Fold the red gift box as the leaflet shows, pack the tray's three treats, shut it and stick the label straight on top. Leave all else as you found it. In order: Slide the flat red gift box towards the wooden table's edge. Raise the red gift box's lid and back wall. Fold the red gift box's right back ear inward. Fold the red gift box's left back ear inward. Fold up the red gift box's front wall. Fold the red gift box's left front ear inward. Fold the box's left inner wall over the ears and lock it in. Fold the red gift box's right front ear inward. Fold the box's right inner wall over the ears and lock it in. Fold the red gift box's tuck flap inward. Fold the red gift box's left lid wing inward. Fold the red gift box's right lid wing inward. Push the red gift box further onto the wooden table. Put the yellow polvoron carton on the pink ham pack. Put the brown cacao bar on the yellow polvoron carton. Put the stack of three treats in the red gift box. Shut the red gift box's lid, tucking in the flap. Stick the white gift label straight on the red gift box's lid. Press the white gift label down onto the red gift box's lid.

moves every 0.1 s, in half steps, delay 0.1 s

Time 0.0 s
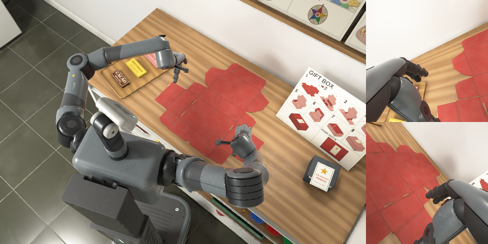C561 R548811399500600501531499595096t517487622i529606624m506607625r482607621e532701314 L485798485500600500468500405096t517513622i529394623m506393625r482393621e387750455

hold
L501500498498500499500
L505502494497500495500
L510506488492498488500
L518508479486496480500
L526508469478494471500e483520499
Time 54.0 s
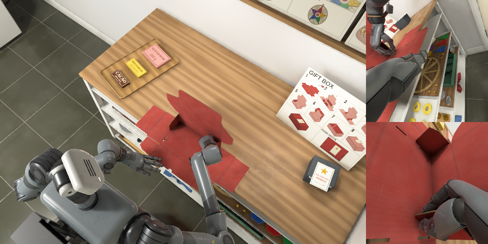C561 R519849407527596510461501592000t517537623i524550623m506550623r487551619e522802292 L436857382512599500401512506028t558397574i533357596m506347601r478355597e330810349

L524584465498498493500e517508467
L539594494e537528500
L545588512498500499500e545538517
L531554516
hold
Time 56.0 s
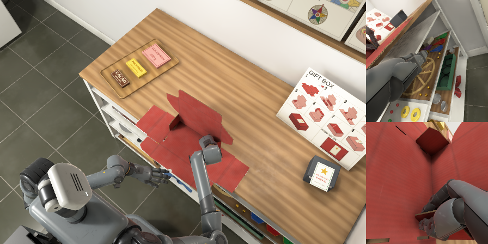C561 R519849407527596510461502592000t517537623i524550623m506550623r487551619e516800292 L444880377517599499402517504028t558397574i533357596m506347601r478355597e336819342

R523530522 L521502525 B487500500
R520530520 L516502521500500500500 B489500500
R517532517 L514502520 B491500500
R515530513 L513504516 B493500500
R514530509 L511502512 B495500500
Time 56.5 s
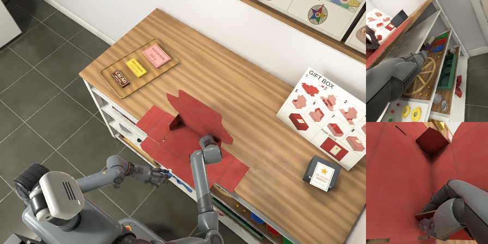C561 R519849407527596510461502592000t517537623i524550623m506550623r487551619e512799293 L444879377517598499402517504028t558397574i533357596m506347601r478355597e336820341

hold
L503504505
hold
hold
R505508504500500500500 L505504507
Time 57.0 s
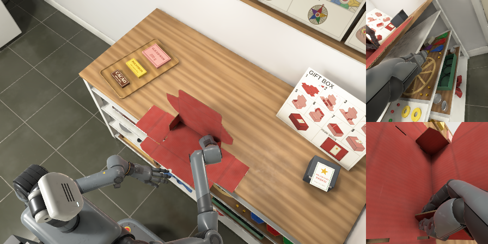C561 R519849407527596510461502592000t517537623i524550623m506550623r487551619e511798292 L444879377517598499402517504028t558397574i533357596m506347601r478355597e336821341

R505518504 L513504516
R503530505 L521504528
R501532498 L523504532
R501532498496500502500 L522500529
L511470515499500504500
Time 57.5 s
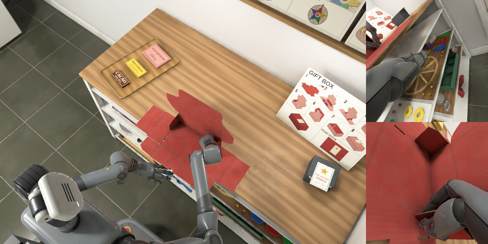C561 R519849408528595511461500592000t517537623i524550624m506551623r487551620e511798293 L449880383517599499402517504028t558397574i533357596m506347601r478355597e341822346

L497436497499500510500
L491422492501502511500
L493420499501506514500r500499499e501498517
L501420517501514517500
L513420532501520517500r500499499
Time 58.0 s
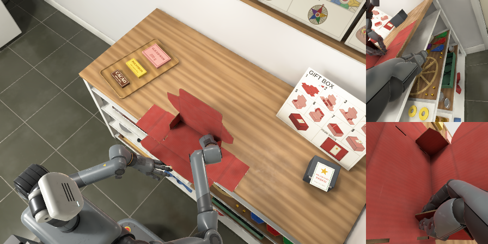C561 R519849408528595511461500592000t517537623i524550624m506551623r487551620e511798293 L446862382507600499401507508028t558397574i533357596m506347601r478356598e340821348

L519422542503524515500
L522428548501524514500
L530440557501524511500r500498497
L539450565500524506500
L546458570502520504500
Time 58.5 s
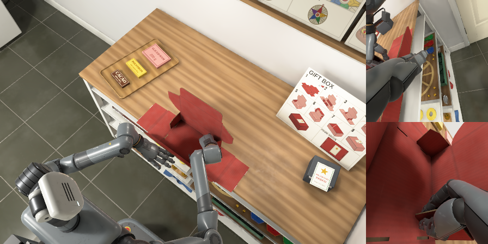C561 R519849408528595512461500592000t517537623i524551624m506551623r487551620e511798293 L451844394494600502405494530028t558397574i533357596m506347601r478359601e351817370

L550466571503512505500r499495493e569472558
L554484572502504507500r499494492e571474547
L553504568504500508500r499494491
L535508543r499495491
L510504513r499495491
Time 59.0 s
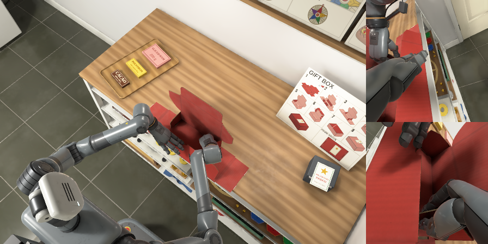C561 R519849408528595512461500592000t517538623i524551624m506551623r487551619e510799293 L462839411487599505409486539028t558397574i533357596m506347601r478358600e369810386

L477492478498498496500r499495491
L450482450496498492500r500497494
L436476443496498492500m500501502r500500501
L430474446497498495500r500503506
L424480457497494500500m500499500
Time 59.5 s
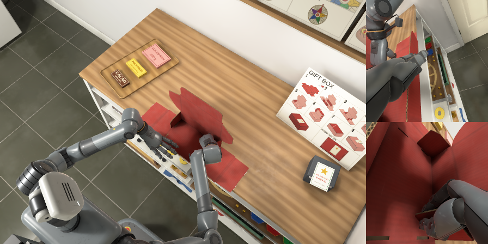C561 R519849408528595512461500592000t517538623i524551624m506551623r487551619e511799293 L452834401493600504408492538028t558397574i533357596m506348602r478352591e359813381

L419490466497488503500m500499499e425508452
L415508470500480506500r500502502e423508440
L415522470501474508500
L417534477499474510500
L421542488499476507500
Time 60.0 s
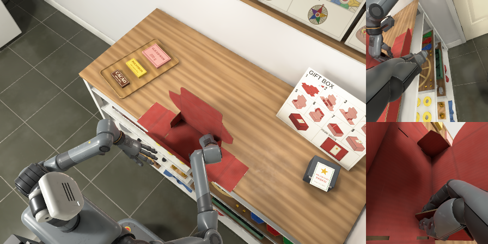C561 R519849408528595512461500592000t517538623i524551624m506551623r487551619e511799293 L428835391490599502403489522029t558397574i533357596m506347601r478356597e337815366

L430554506500482506500
L438562526500488506500
L451566545
L466562553
L483538538
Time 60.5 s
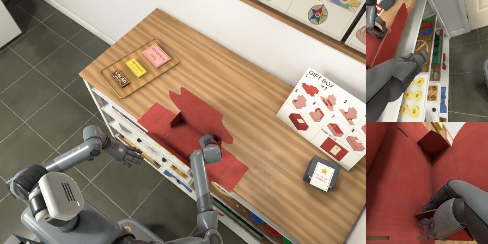C561 R519849408528595512461500592000t517538623i524551624m506551623r487551619e511799293 L410850396486599501401486509029t558397574i533357596m506347601r478356597e322811352

hold
hold
hold
L503502503500500500500
hold
L511500515e512506508
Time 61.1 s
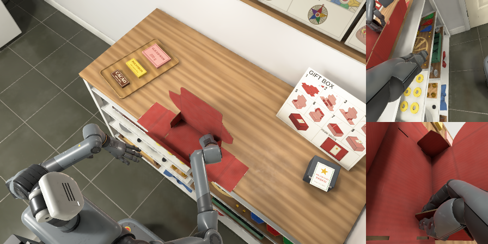C561 R519849408528595512461500592000t517538623i524551624m506551623r487551619e511799293 L409853399486599501401486510029t558397574i533357596m506347601r478356597e322810353

L526494538500504500500e528510532
L536490554500506500500
L540490558499504502500
L535484561499504502500
L525474566500502503500
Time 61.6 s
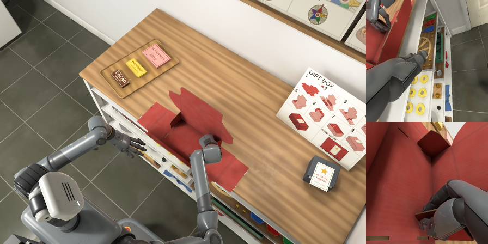C561 R519849408528595512461500592000t517538623i524551624m506551623r487551619e511798293 L415851409486599501402486513029t558397574i533357596m506347601r478356597e329812362

L520466566502500504500
L520464566500500506500
L529466564501502508500r500499500
L542466559502504513500
L553464545504506517500r500499500
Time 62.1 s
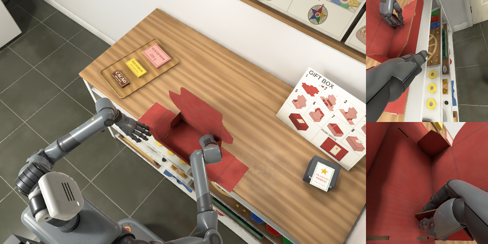C561 R519849408528595512461500592000t517538623i524551624m506551623r487551619e510798293 L421842426481598502403481514029t558397574i533357596m506347601r478357597e340808379

L562462526504508519500
L566462509503512521500
L569462498505516522500r500499498
L567468492506522518500
L564480486504530511500
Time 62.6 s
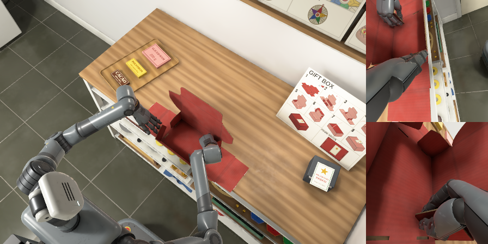C561 R519849408528595512461500592000t517538623i524551624m506551623r487551619e511798293 L436831432463592509410462523027t558397574i533359598m506348602r478356597e359800395

L547490488502526507500r500499498
L525498495i500498497
L497504513498496499500i500498497
L473510532498482496500
L465514541500472494500i500499500
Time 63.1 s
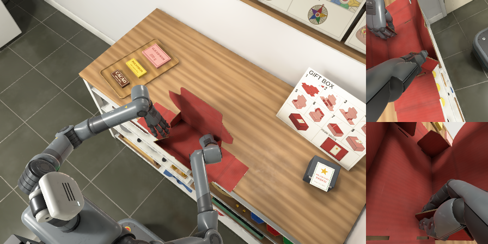C561 R519849408528595512461500592000t517538623i524551624m506551623r487551619e510798293 L445828431459590517417456534028t558397574i533357596m506347601r478358600e369796399

L471514538500470494500i500499499e475514489
L477514530498470493500i500501501r500497497
L482518527498470493500
L483516530500470494500i500501500r500497496
L480512536500470497500i500501500r500498497
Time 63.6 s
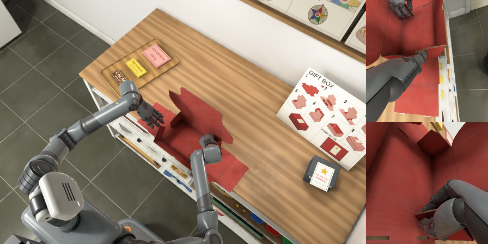C561 R519849408528595512461500592000t517538623i524551624m506551623r487551619e511799293 L436832440463593503408462508027t558397574i533359599m506347601r478356598e361800396

L479504550499478502500i500501500r500500499
L482488568499492507500i500496495r500501501
L488484561501500508500r500501501
L498492530
L502502507
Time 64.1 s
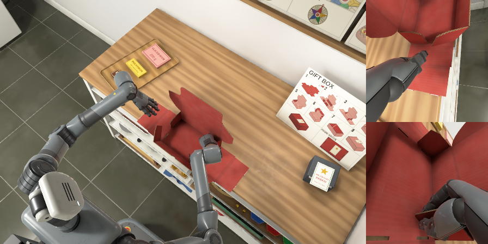C561 R519849408528595512461500592000t517538623i524551624m506551623r487551619e511799293 L431830452460592498408460496027t558397574i533361601m506347601r478356597e363795399

hold
Li500501500
Li500497496
L508504506499500502500
L530512520499502507500
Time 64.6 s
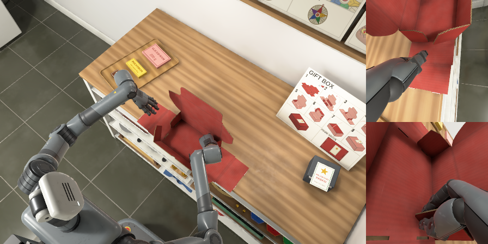C561 R519849408528595512461500592000t517538623i524551624m506551623r487551619e511799293 L431830453459591499409459496027t558397574i533361601m506347601r478356597e363795400

L555522534499506510500
L567526541500506513500i500501500
L566526543500506513500i500497496
L560524538501506508500
L554522532501506508500
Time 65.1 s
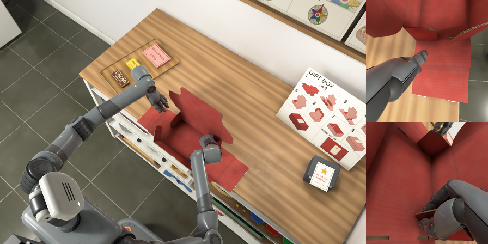C561 R519849408528595512461500592000t517538623i524551624m506551623r487551619e511799293 L444835462450587499413450501027t558397574i533361601m506347601r478356597e383786404

L542522525502506507500
L522526514
R501528493 L506534505502500501500i500501500
R502516494 L499536504
R502506494 L497532497i500497496
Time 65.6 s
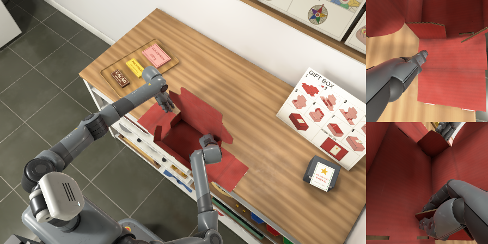C561 R519849408528596511461501592000t517538623i524551624m506551623r487551619e511798293 L450843466447585501416447503026t558397574i533362603m506347601r478356597e402777401

R501506496 L489518485
L476514472e434546507
L472510468m500502503
L474508472
L486508483m500506506
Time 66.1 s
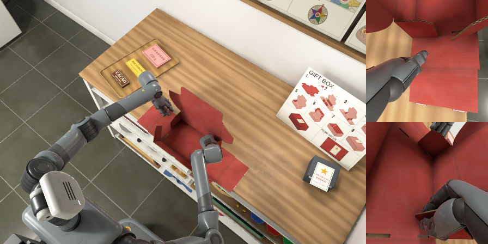C561 R519848407527596510461501592000t517538623i524551624m506551623r487552620e511798292 L446844461449586502414449502029t558397574i533360601m506343596r478356597e389786402

R501510498 L497496497m500506507
R500524500t505531485r500497499 L508468512m500507507
R501532498 L513452519
R503532497 L511468512m500501501
R503532497 Lm500498499
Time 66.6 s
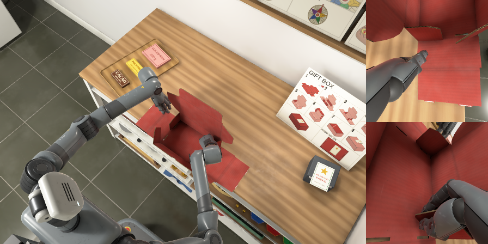C561 R519849408528595511461500592000t517538623i524551624m506551623r487551620e511798293 L447836462447585501415447502025t558397574i533360601m506350604r478356597e389783403

Lm500498498
Lm500498499
Lm500499499
L503502503500500500500
L493490489501494496500
L477474468503484490500
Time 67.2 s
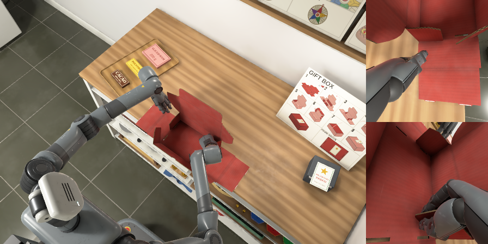C561 R519849408528595511461500592000t517537623i524550624m506551623r487551620e511798293 L447836462447585502415447503027t558397574i533360600m506347602r478356597e390782403

L463480451506476484500
L457500440507472480500
L455514433507470480500
L456520431506470481500
L456522431506470481500
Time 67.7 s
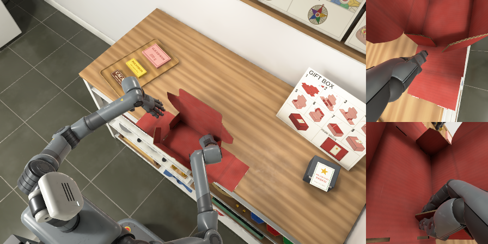C561 R519849408528595511461500592000t517537623i524550624m506551623r487551620e511798293 L438833447462592498410462481027t558397574i533360600m506347602r478356597e363799397

L456524434506470481500
L456528434507470480500
L458530435507470480500
L459536437508472478500
L459542440511474478500
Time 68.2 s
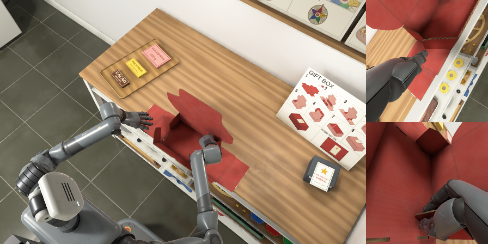C561 R519849408528595511461500592000t517537623i524550624m506551623r487551620e511798293 L425839427482598497413483453027t558397574i533360600m506347602r478356597e340811375

L464552446514478480500
L471564454518480479500
L482580472522486480500
L493594489527492484500
L503606503530498486500
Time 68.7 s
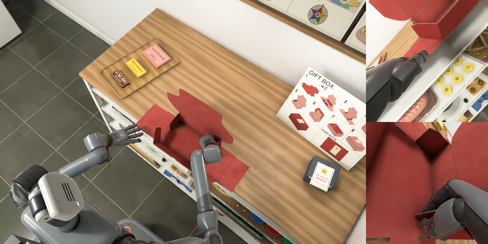C561 R519849408528595511461500592000t517537623i524550624m506551623r487551620e511798293 L417854414504599511424510436027t558397574i533360600m506347601r478356597e325815341

L509608511532502487500
L509576511522502492500
L506534505
hold
L503506503
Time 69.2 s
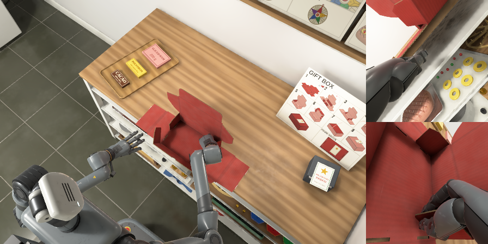C561 R519849408528595511461500592000t517537623i524550624m506551623r487551620e511798293 L418873416513594532426531439027t558397574i533360600m506347602r478356597e332818326

hold
hold
L514504517
L525506532
L530506536
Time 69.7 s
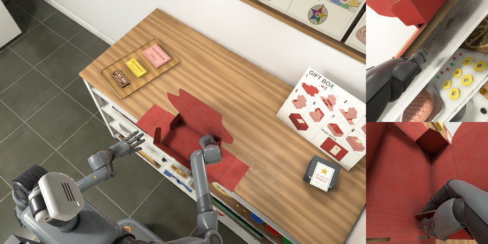C561 R519849408528595511461500592000t517537623i524550624m506551623r487551620e511798293 L418874417513594532426530440027t558397574i533360600m506347602r478356597e333819327

L528500535502500501500
L515472529508500506500
L503444524512502513500
L507434529507506514500
L516436537495512512500
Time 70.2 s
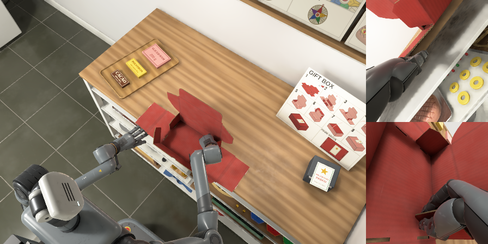C561 R519849408528595511461500592000t517537623i524550624m506551623r487551620e511798293 L423868424508593537425530441027t558397574i533360600m506347602r478356597e337821334

L520438538485518508500
L520440535481524504500
L518444531481530504500m500499498
L518450528482532506500
L518454528482532509500i501496495
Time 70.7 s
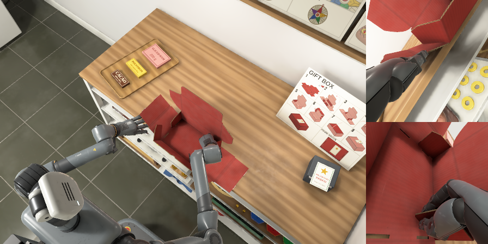C561 R519849408528595512461500592000t517537623i524551624m506551623r487550619e511798293 L426851433507597525413518455026t558397574i533361601m506348602r478356597e328812361

L518456528482532509500i501496494
L521454525484532507500i501496493
L525452523486532507500i501496493m500500501
L529450525486532507500i501495493
L533448523488532505500i501495492
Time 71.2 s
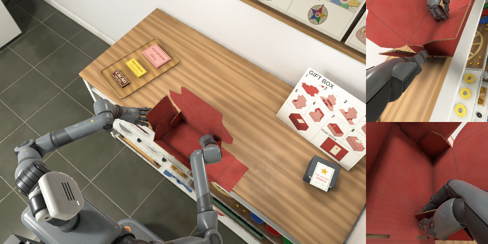C561 R519849408528595512461500592000t517537623i524551624m506551623r487550619e511799293 L431839438504599509402505482027t558397574i533360600m506347601r478356597e330797385

L537448521489534507500i501496492
L534452518490532505500
L522470514493520502500i500499496
Li500499496
Li500499497
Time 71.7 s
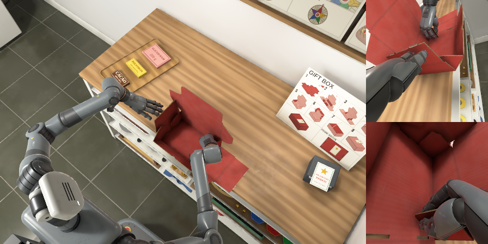C561 R519849408528595512461500592000t517537623i524551624m506551623r487550619e510798293 L438826443500600500400500510028t558397574i533357594m506347602r478356597e342789398

hold
Li500498499
hold
L504502501i500499501
hold
hold
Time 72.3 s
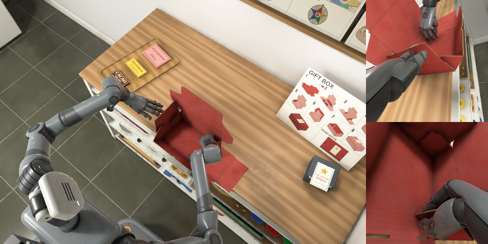C561 R519849408528595512461500592000t517537623i524551624m506551623r487550619e511799293 L438826443500600500400500510029t558397574i534356593m506347602r478356597e342789398

L503502503i500501503
Lt509507503i499506508m500502502
Lt522532520i498515517m500513511r501505506
Lt514561538i497529524m500529519r502515514
Lt481584545i497528520m500534518r502523518
Lt440584529i498518511m500530511r503527516
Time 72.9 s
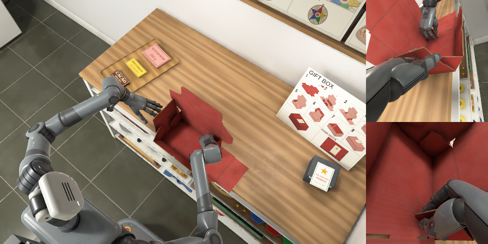C561 R519849408528595512461500592000t517537623i524551624m506551623r487550619e511799293 L438826443500600500400500510043t578426594i531372611m506362614r479362604e342789398

Lt450554512i499510504m500518504r502517509
Lt467529498m500510501r501513505
Lt487512497i500502501m500505500
L506502502500498500500m500503500
L510502501499488492500
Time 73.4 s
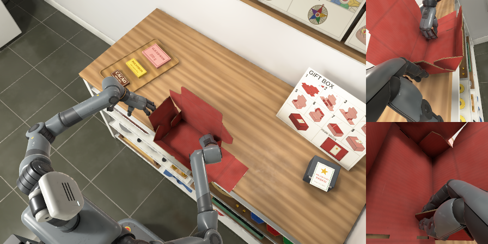C561 R519849408528595512461500592000t517537623i524551624m506551623r487550619e511799293 L438826443500600500400500510096t520511623i529397625m506394624r482391621e342789398

L515500497501478483500
L517500499501472477500m500499500
L518502497502472476500m500498500
L518502491502472479500m500498500
L520504483502470479500m500498500
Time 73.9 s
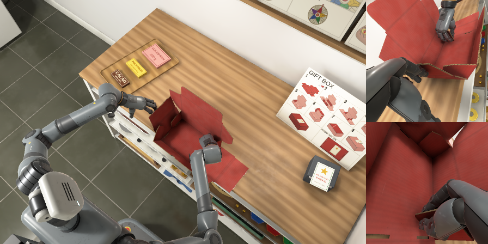C561 R519849408528595512461500592000t517537623i524551624m506551623r487550619e511799293 L441825442516599502402516490096t517513622i529395624m506395625r482393621e337794392

L523506467504470480500i500498499
L524508453507470482500
L528510445509468484500e510572417
L529512444507468482500e525578403
L528512445507470482500i500495498e535572393
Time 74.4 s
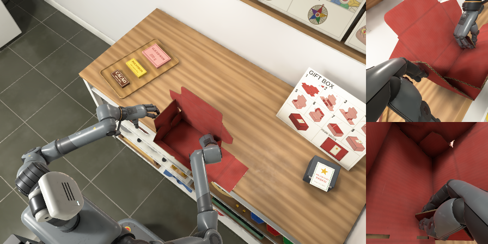C561 R519849408528595512461500592000t517537623i524551624m506551623r487550619e511799293 L447825432532594514414535464096t517513622i529397624m506393625r482393621e335808376

L527512449507470485500
L528518464510468488500i501494498
L532524475511466491500
L534528479509466492500e566526406
L535530483508468494500i500497499e554512430
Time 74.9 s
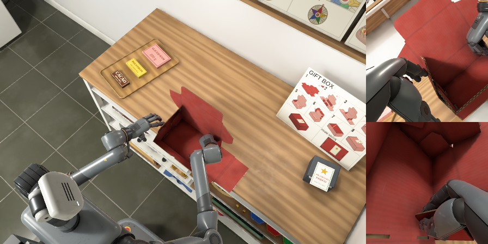C561 R519849408528595512461500592000t517538623i524551624m506551623r487550619e511799293 L453828421538586533435550443096t517513622i529393623m506393625r482393621e349824345

L541528492505472497500e552506463
L545522506499478502500e551506499
L550516524492486506500i500501501e545504549
L553510537487492510500i500503501e540498586
L546508542482494509500i500503501e534492589
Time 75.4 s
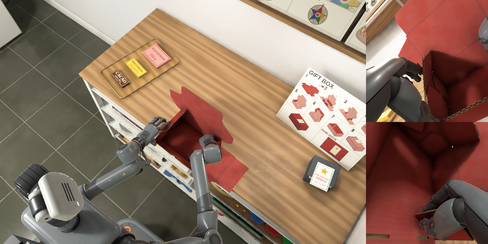C561 R519849408528595512461500592000t517538623i524551624m506551623r487550619e511799293 L463832421531585543452553430096t517514622i529390622m506393625r482393621e362826339

L538510535478498505500i500503501e525488579
L526510522473502495500e501486567
L512512513471504488500t501498501i500503502e487490547
L506514508475504487500
L505516507478504486500t502496502i500504502
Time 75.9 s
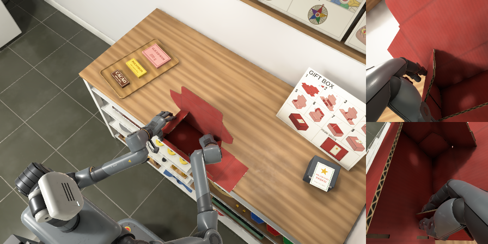C561 R519849408528595512461500592000t517538623i524551624m506551623r487550619e511799293 L469832427534591526455539420096t516515621i529391622m506393625r482393621e365824358

L506518505480504486500i499505502
L506520505482502487500t502496502
L505518504487500494500
L506516502495502503500i499506502
L506518502503502515500
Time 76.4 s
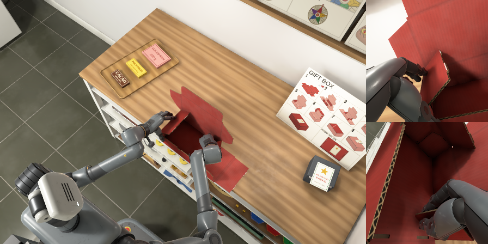C561 R519849408528595512461500592000t517538623i524551624m506551623r487550619e511799293 L470833427547587512459534416096t517513622i529392623m506393625r482393621e363824357

L506518502508504528500t501497501
L505520504510506532500i499507503
L503518505511508530500i499508503
L499518507510512529500i499508503
L494516510505518525500t499498500
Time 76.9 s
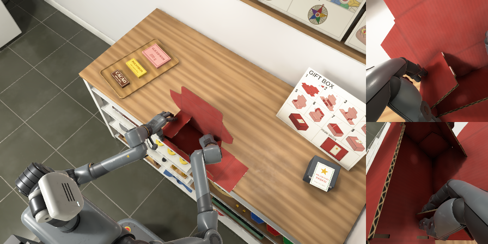C561 R519849408528595512461500592000t517538623i524551624m506551623r487550619e511799293 L470834427531593520449534421096t518512622i529393623m506393625r482393621e365823361

L490514512500526518500i499507502
L487512512495530512500t499500500
L486512514494532510500t499500500
L488512514495530509500t498500500i499508503
L494512510495520506500m500502501
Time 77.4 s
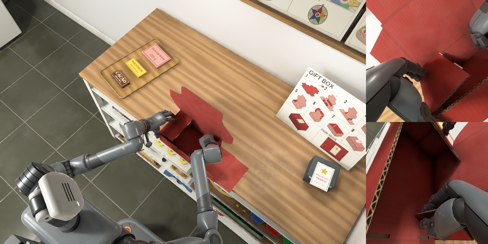C561 R519849408528595512461500592000t517538623i524551624m506551623r487550619e511799293 L467834429524596516429529436096t518512622i529393623m506391624r482393621e359819371

L498512506t500501500m500503501
hold
Lt501501500
hold
L500514503498502506500t500497501i499507502m500506500r500504500
L502512507498508506500t500491502i499510502m500511500r501510500
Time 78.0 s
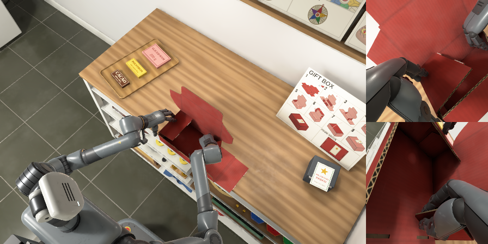C561 R519849408528595512461500592000t517538623i524551624m506551623r487550619e511799293 L466834430525596513423528442096t517513622i529394623m506392625r482393621e357817374

L501512511499514504500t500489501i499511501m500512500r501512500
L502512510t500489500i499514501m500513500r501512500
L504512508497506503500t500489500i499514501m500513501r501512500
L505512507t500488500i499515501m500513501r501512500
L505512507498504506500t500487500i499515500m500512500r501512500
